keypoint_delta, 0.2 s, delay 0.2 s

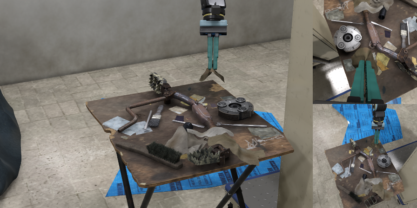R 150 529 1370, -6 86 -51, -99 0 13, 3. Camera 638, -2 43 90, 100 4 0

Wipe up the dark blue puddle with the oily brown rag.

R466515552538489492529490479
